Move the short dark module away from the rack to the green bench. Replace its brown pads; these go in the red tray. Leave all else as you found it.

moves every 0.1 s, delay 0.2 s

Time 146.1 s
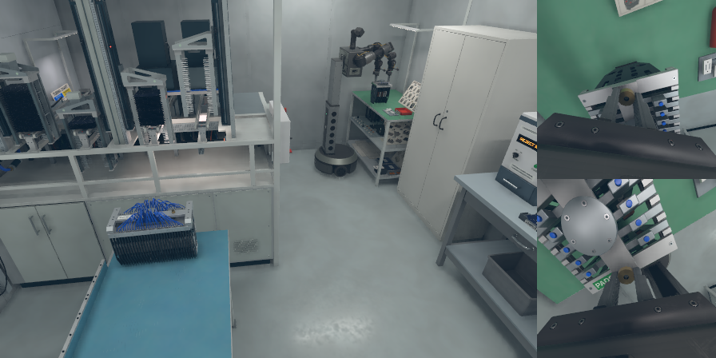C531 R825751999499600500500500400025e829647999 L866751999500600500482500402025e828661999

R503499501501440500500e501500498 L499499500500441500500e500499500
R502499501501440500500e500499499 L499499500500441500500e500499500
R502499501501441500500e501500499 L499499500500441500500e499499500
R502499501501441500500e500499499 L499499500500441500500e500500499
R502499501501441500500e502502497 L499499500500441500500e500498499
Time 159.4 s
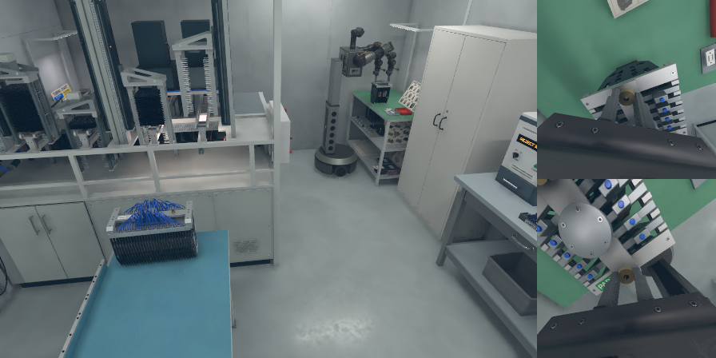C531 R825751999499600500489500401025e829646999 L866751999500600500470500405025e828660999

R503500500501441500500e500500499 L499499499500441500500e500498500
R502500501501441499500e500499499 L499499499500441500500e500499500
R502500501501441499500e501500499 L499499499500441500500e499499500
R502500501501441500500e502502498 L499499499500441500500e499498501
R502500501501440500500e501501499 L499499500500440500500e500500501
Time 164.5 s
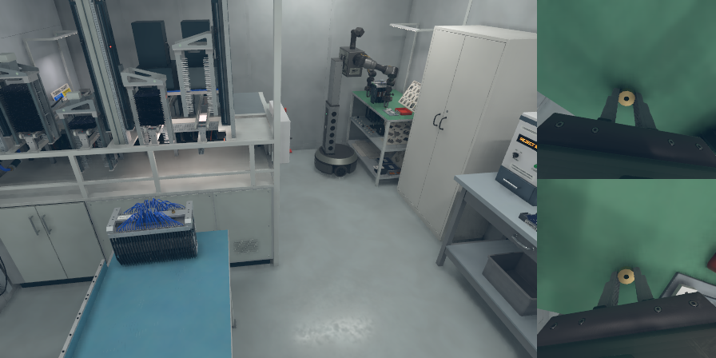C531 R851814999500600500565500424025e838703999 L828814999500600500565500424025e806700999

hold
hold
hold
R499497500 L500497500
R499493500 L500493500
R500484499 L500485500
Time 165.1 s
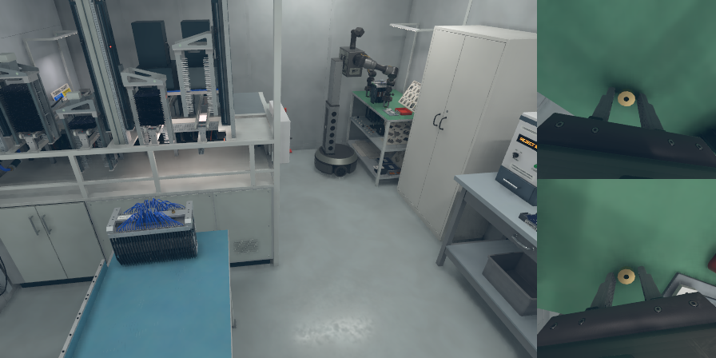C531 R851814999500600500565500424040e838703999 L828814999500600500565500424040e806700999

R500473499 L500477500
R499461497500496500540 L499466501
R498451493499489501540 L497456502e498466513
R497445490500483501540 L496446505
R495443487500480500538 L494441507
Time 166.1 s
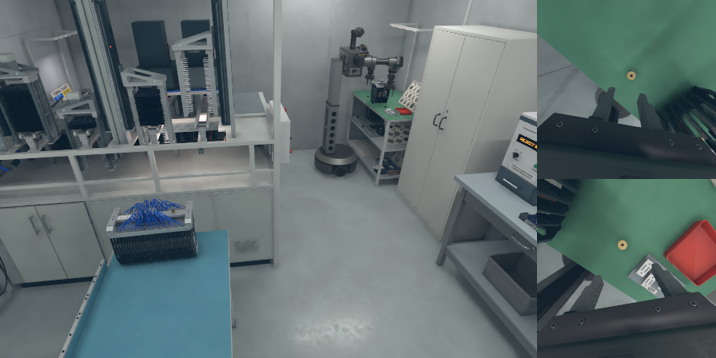C531 R849772999500600500590500456085e841666999 L824772999501600500565500424040e798669999

R498472493500489501500 L495457506
R499482495500493501500 L497466504
R499490497499496501500 L498477504
R500495499499498500500 L499485502
R500498500500499500500 L500491502
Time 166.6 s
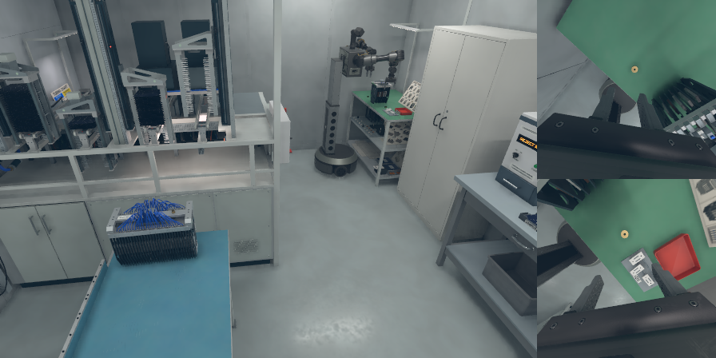C531 R847756999500600500597500477085e838655999 L822749999500600500565500424040e791655999

L500495501
hold
hold
hold
hold
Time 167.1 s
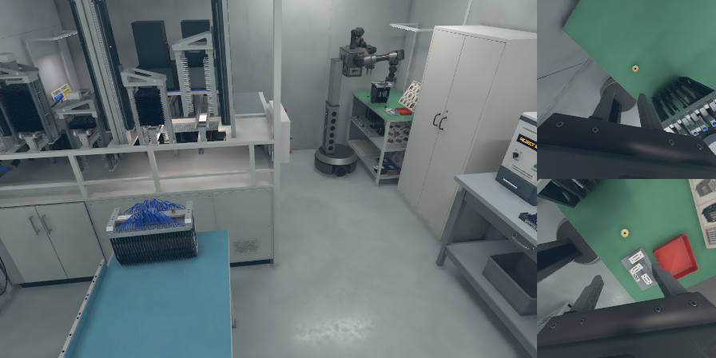C531 R847756999500600500598500478085e838655999 L822745999500600500565500424040e790654999

L500495500
L500489499500500500536
L503481492500502500500
L506478482500504500500
L513484466500509500500e524483475
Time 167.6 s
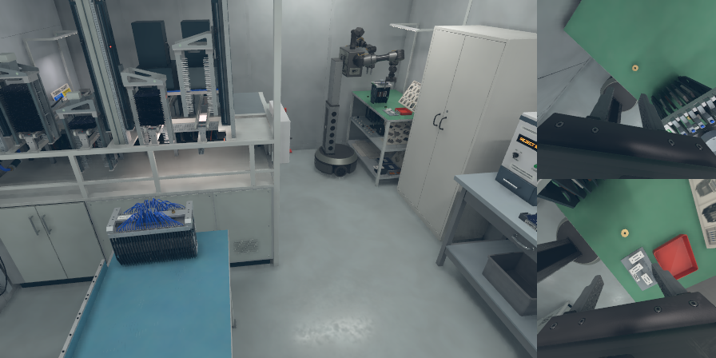C531 R847756999500600500598500478085e838655999 L822741999500600500564500423058e790651999

L518493453500513500500e535487465
R501500499 L522499445500515500500e541492456
L522500444500515501500e539495453
L522500443500515500500e536495451
L521500444499515500500
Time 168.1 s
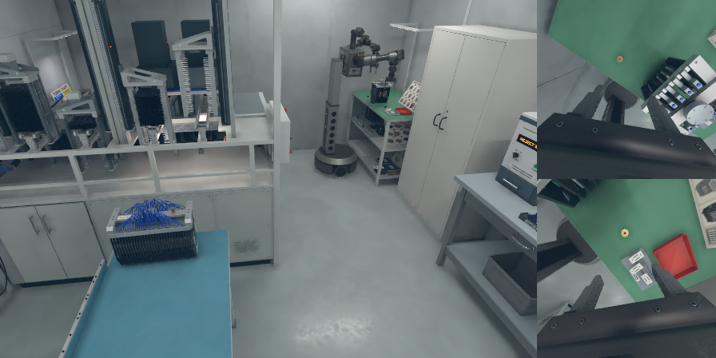C531 R847756999500600500598500478085e838655999 L831737999499600500546501411076e807646999

L520500444499515500500
L520500445500515500500
L519500451500513499500
L516500458499511499500
L512499469499508499500
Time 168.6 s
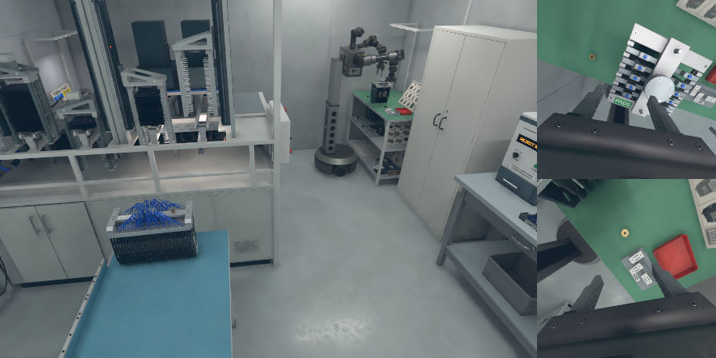C531 R847755999500600500598500478085e838655999 L841737999499600501521501402076e821645999

L508499479500506500500e505497477
L504500487500504500500
L503500493
L502500497
hold
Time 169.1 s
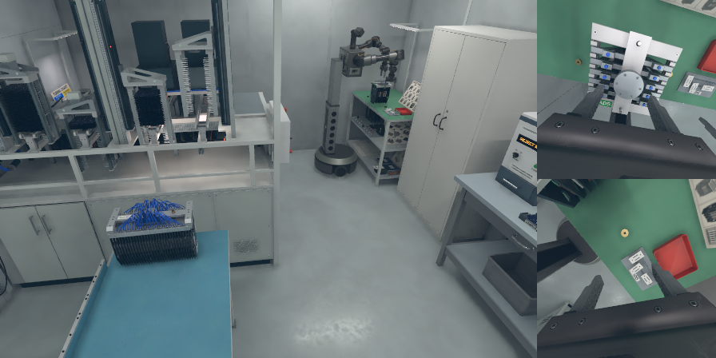C531 R847755999500600500598500478085e838655999 L845737999499600500512500401076e824645999

hold
L499500500500501500500
hold
hold
hold
L500504500
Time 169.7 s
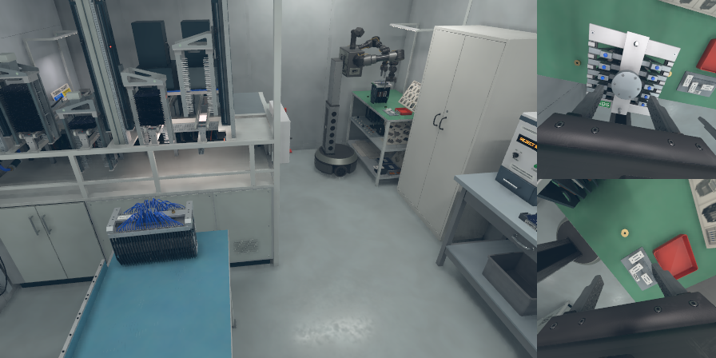C531 R847755999500600500598500478085e838655999 L846737999499600500511500401076e824645999

L500510500
L500519500
L499526500
L499526500500501499500
L500521500
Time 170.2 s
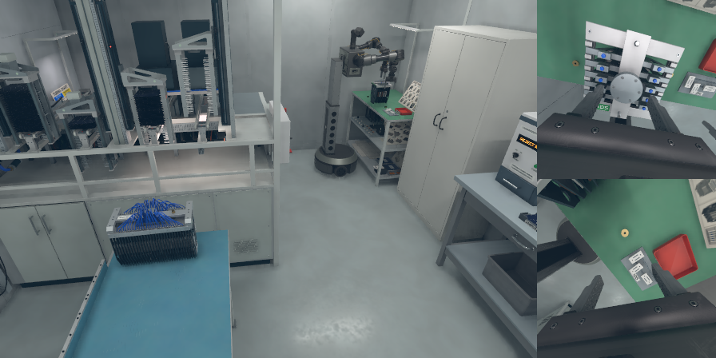C531 R847755999500600500598500478085e838655999 L846744999499600500511500401076e825650999

L500513500
L500508500
hold
L499501500
hold
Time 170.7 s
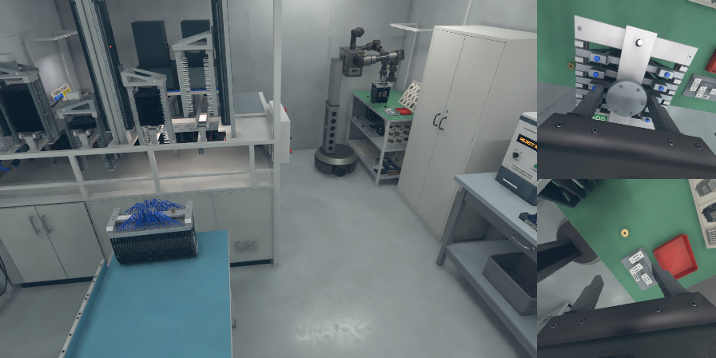C531 R847755999500600500598500478085e838655999 L846751999500600500510500400076e827655999

L500500500500500500460
L500500500500500500460
L500500500500500500460
L499500500500500500460
L500500500500500500490
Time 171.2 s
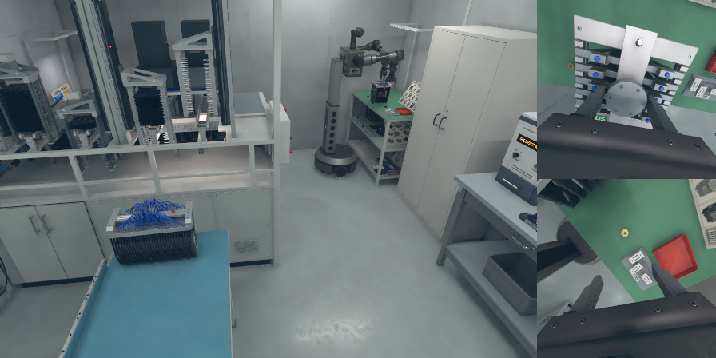C531 R847755999500600500598500478085e838655999 L846751999500600500510500400062e827655999

L500500500500500500490
L500500500500500500490
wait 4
L500495500
L500489500
L500479500
L499473502
L499472514e491478515
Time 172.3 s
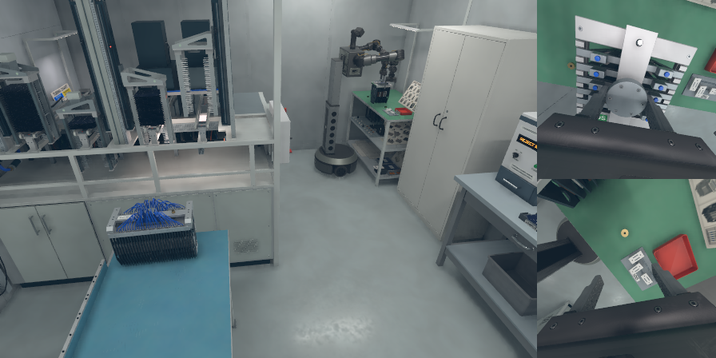C531 R848756999500600500598500478085e838655999 L846749999500600500510500400062e826652999

L499477528e488480527
L499486545e486489539
L499495556e483496547
L500499562e480499549
L499499563e477499548
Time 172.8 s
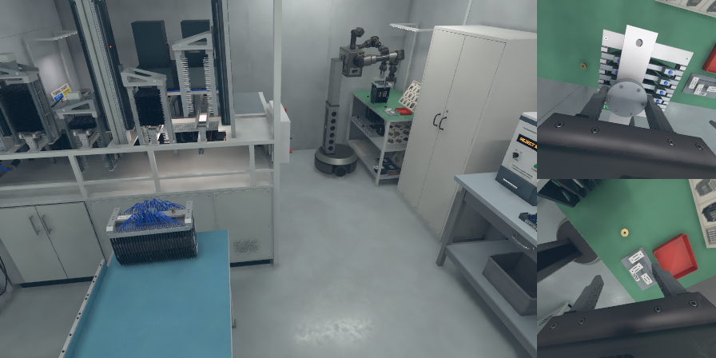C531 R847755999500600500598500478085e838655999 L845738999500600500510500400062e820646999

L498498560e475499545
L498498560e474500542
L499499559e474502538
L499502560e474504535
L499510560e476508531
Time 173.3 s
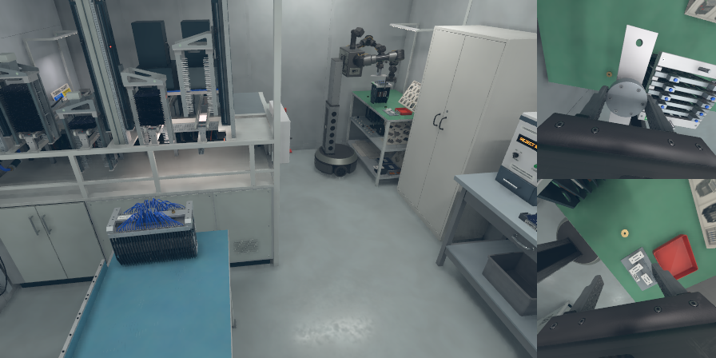C531 R847755999500600500598500478085e838655999 L845738999500600500510500400062e807646999

L499519556e479512527
L499533549
L500546539e493535517
L500557526e500543510
L500565515
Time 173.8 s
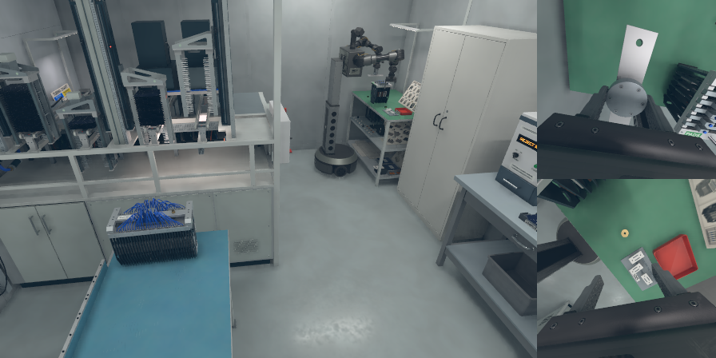C531 R847755999500600500598500478085e838655999 L845749999500600500510500400062e798656999

L500568505
L500568500
L500566497
L500562497
L500554497
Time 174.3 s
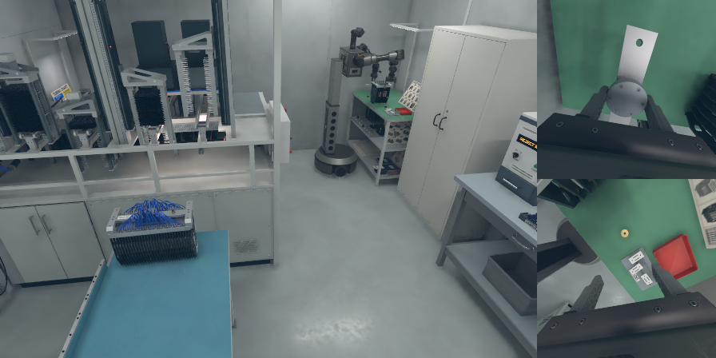C531 R848755999500600500598500478085e838655999 L845784999500600500510500400062e802679999

L500544497
L500531497
L500521497e501520493
L500512498
L500507499
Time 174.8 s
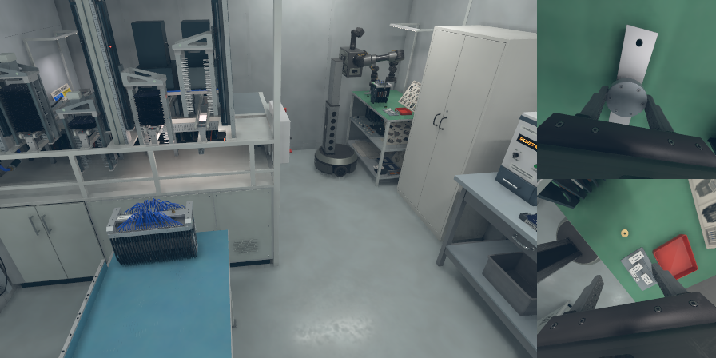C531 R848755999500600500598500478085e838655999 L845808999500600500510500400062e805695999

L500502499
hold
hold
R499498501502500500460 L500501499500500500515
R498495502505500499460
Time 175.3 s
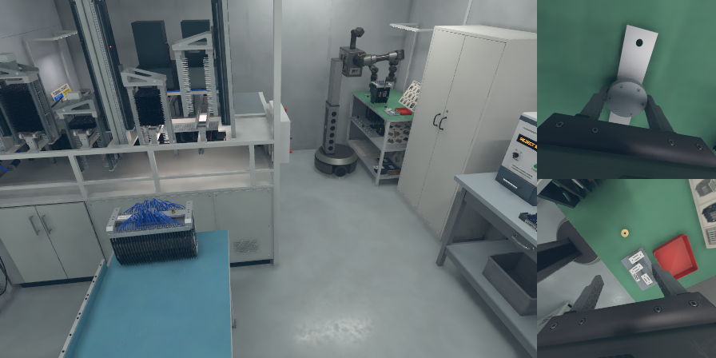C531 R847755999500600500598500478085e838655999 L845810999500600500510500400062e805696999

R497491502511500497460
R497487503516500496468
R495482505521500496500
R493477507526500495500 L499498499
R491474507529500494500 L499494500
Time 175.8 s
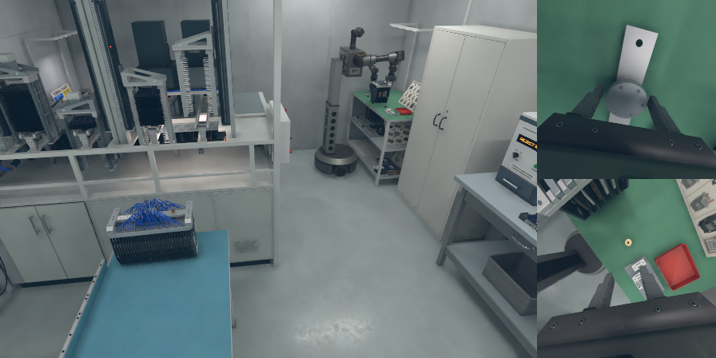C531 R845749999505596526598500478042e833656999 L845811999500600500510500400077e805697999

R491472507531500493500 L499487500
R491471508531500493500e458525444 L500477500
R491470508531500494500 L500466500
R492470507531500494500 L500453501
R492470506530500494500 L500443501
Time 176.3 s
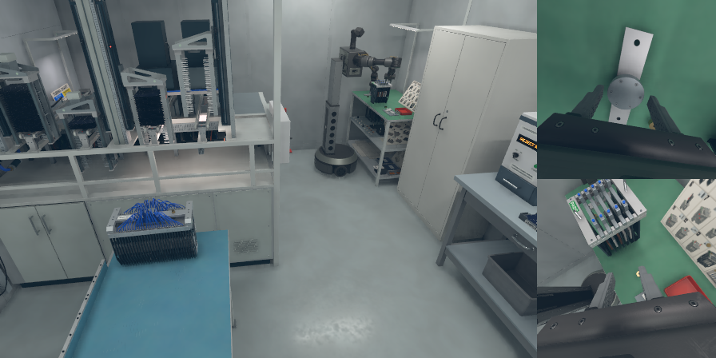C531 R841736999515572567598500478042e813668999 L845802999501600500510500400077e804690999

R493473504526500494500 L500434500
R494477503522500495500 L499431499
R495483502517500496500 L499429498e491456508
R497488502512500497500 L500430494499500501468e493455503
R498493502508500498500 L498435483e497461498
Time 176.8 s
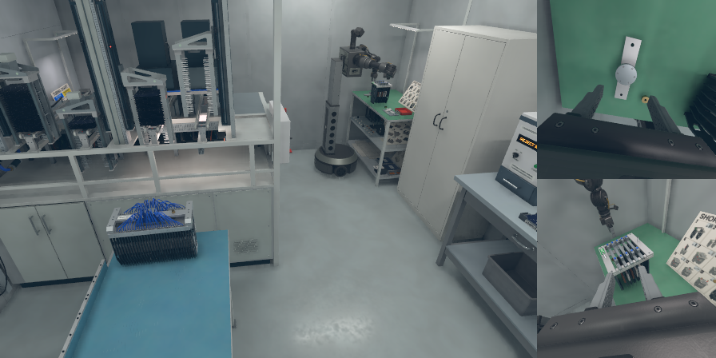C531 R838722999521535591598500478042e798679999 L845765999501600500510500400077e798670999

R499497501505500499500 L497441471e502462491
R500498500 L496453458e510463482
L495467449e516472477
L494480442e522483472
L494490440
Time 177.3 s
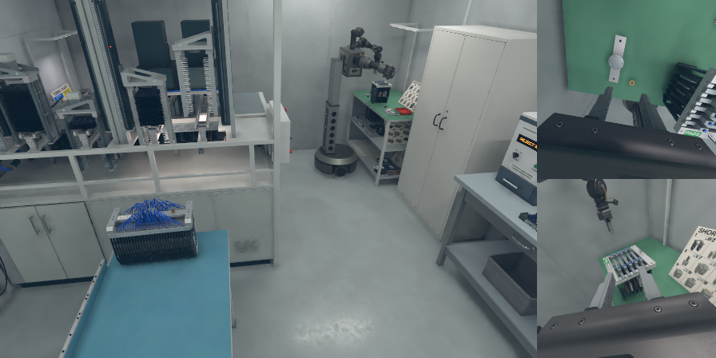C531 R838721999521530593598500478042e797681999 L843742999501600500510500400045e800651999

L494497439
L494499440e527488457
L493500438e526486453
R499500499 L493499438500500500500e525492451
L493500438e523498452
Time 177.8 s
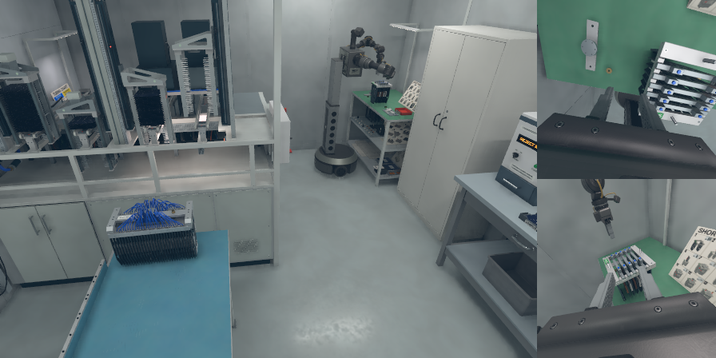C531 R838721999521530593598500478042e797681999 L840739999500600500510500400045e813646999

L493500438
L493500440
L494500442
L494501447
L495502455
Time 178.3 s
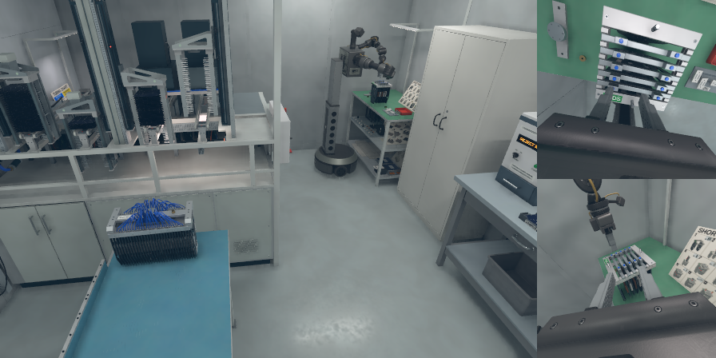C531 R838721999521530593598500478042e796681999 L837739999500600500510500400045e824646999

L496507470
L498512483
L500512494
L500508499
L500503501e500500500
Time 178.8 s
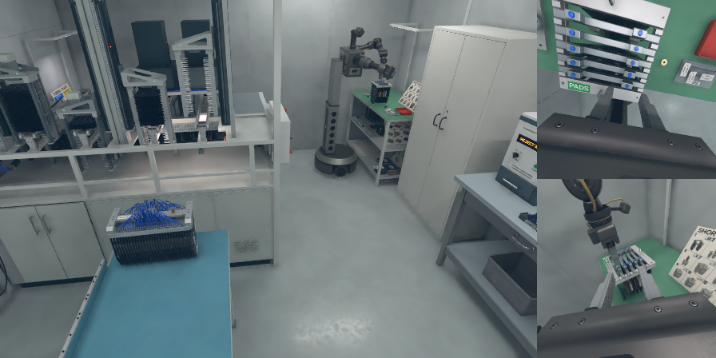C531 R838721999521530593598500478042e796681999 L835744999500600500510500401045e827650999

Le499497499
hold
L499500500
hold
hold
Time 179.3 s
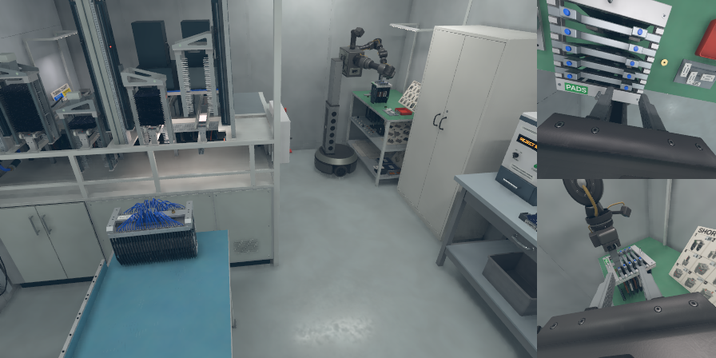C531 R837721999521530593598500478042e796681999 L835744999500600500510500400045e827649999

hold
hold
L500504500
L500509500
L501516500500499500500
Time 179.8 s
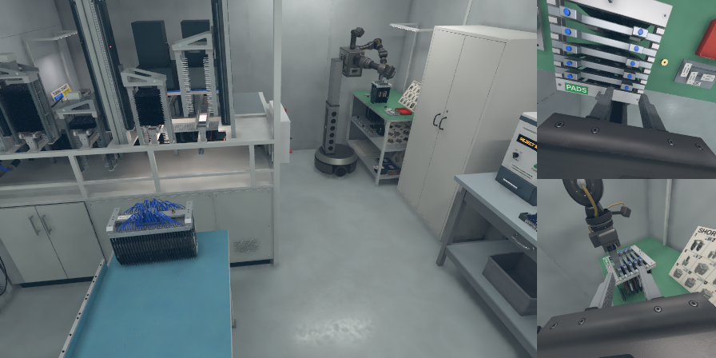C531 R838721999521530593598500478042e796681999 L835745999500600500510500401045e827650999

L501520500
L500521500
L500517500
L500512501
L500507500
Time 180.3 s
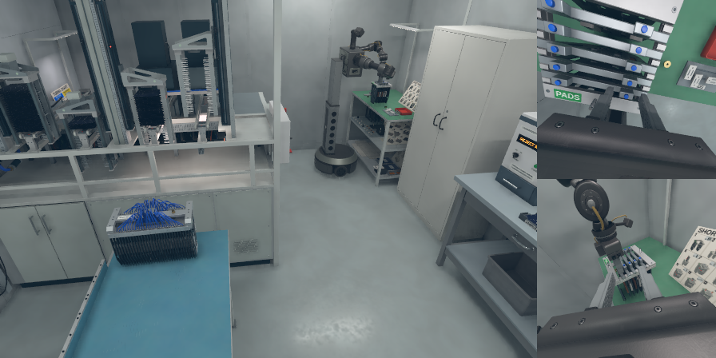C531 R838721999521530593598500478042e796681999 L835754999500600500511500401045e828657999

L500503500
hold
hold
L500499501500500500460
L500499500500500500460
L500500500500500500460
